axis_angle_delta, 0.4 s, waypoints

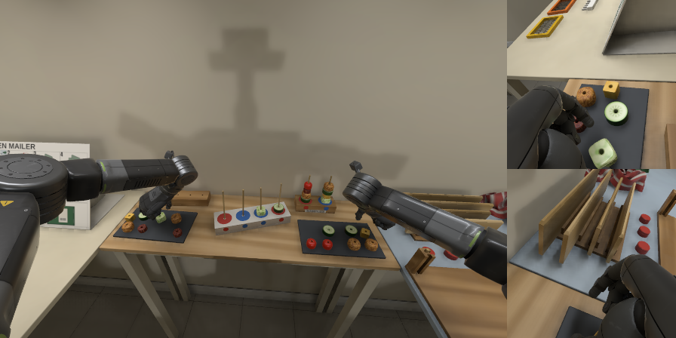R 600 -294 60, 34 2 -94, 7 -100 0, 30, tips 15 16 125, 15 78 125, 6 43 74, -10 40 66, -21 39 59. L 524 430 59, 27 21 -94, 63 -78 0, 34, tips 15 -13 124, 15 -80 125, 6 -43 74, -10 -40 66, -21 -39 59. Base. Camera 90 15 546, 83 14 -54, 16 -99 0

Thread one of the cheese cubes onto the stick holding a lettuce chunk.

right position: -1.9 0.4 0.0; rotation: -0.01 0.01 1.00 25.2; gripper: 2.8; thumb: 0.0 0.0 0.0; index: 0.0 0.0 0.0; middle: 0.0 0.0 0.0; ring: 0.0 0.0 0.0; little: 0.0 0.0 0.0
left position: 0.0 -0.1 0.0; gripper: 3.4; thumb: 0.0 0.0 0.0; index: 0.0 0.0 0.0; middle: 0.0 0.0 -0.1; ring: 0.0 0.0 0.0; little: 0.0 0.0 0.0
base: 0.0 0.0 0.0
